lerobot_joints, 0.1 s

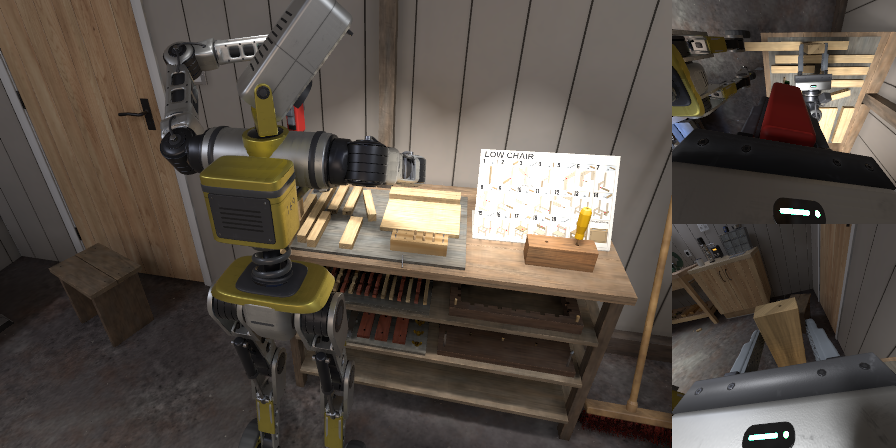R joints 63 17 -94 66 -15 38 -107, 473 116 935, -4 97 -23, 100 5 0, 58. L joints 124 25 -97 98 -58 93 148, 388 61 1197, 0 -2 -100, 97 -23 0, 42. Torso joints 469. Base. Camera -807 -407 1620, 81 25 -53, 26 -96 -4
{"right_j1.pos": 63.1, "right_j2.pos": 17.1, "right_j3.pos": -93.8, "right_j4.pos": 66.2, "right_j5.pos": -15.1, "right_j6.pos": 37.9, "right_j7.pos": -106.7, "right_grip.pos": 53, "left_j1.pos": 124.3, "left_j2.pos": 25.2, "left_j3.pos": -97.4, "left_j4.pos": 97.7, "left_j5.pos": -57.9, "left_j6.pos": 92.8, "left_j7.pos": 148.3, "left_grip.pos": 38, "t1.pos": 469.0, "forward.pos": 0.0, "left.pos": 0.0, "turn_left.pos": 0.0}

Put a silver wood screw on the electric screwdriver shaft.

{"right_j1.pos": 63.4, "right_j2.pos": 18.4, "right_j3.pos": -93.9, "right_j4.pos": 67.5, "right_j5.pos": -15.5, "right_j6.pos": 37.8, "right_j7.pos": -106.7, "right_grip.pos": 53, "left_j1.pos": 124.4, "left_j2.pos": 25.1, "left_j3.pos": -97.3, "left_j4.pos": 97.6, "left_j5.pos": -57.9, "left_j6.pos": 92.9, "left_j7.pos": 148.3, "left_grip.pos": 29, "t1.pos": 469.1, "forward.pos": 0.0, "left.pos": 0.0, "turn_left.pos": 0.0}
